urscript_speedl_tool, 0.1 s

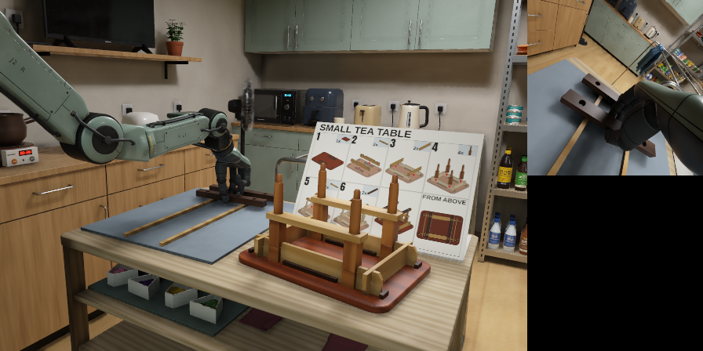R -93 348 1259, 0 100 0, 48 0 88, 23, tips 20 35 149, 31 77 150, 8 77 150, -13 48 79. Base. Camera 381, 0 22 98, 100 -2 0

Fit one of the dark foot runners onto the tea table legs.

speedl(in_tool([0.000, 0.000, 0.000, 0.00, 0.00, 0.00]), a=5)
rq_move(240)
set_thumb([0.001, 0.016, -0.002])
set_index([0.000, -0.017, -0.003])
set_middle([0.000, -0.010, -0.010])
set_ring([0.000, 0.000, 0.000])
set_base([0.000, 0.000, 0.00])
